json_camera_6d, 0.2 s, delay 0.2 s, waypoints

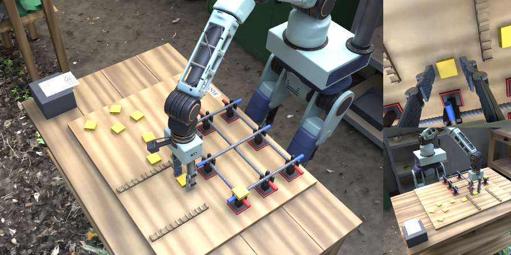R -22 141 1235, 0 68 73, -57 -60 56, 52. Base. Camera 1893, 0 -68 -73
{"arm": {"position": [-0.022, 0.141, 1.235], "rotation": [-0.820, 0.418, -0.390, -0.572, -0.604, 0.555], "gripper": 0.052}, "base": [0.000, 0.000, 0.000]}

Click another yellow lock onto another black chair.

{"arm": {"position": [-0.022, 0.142, 1.235], "rotation": [-0.828, 0.411, -0.383, -0.561, -0.612, 0.557], "gripper": 0.024}, "base": [0.000, 0.000, 0.000]}
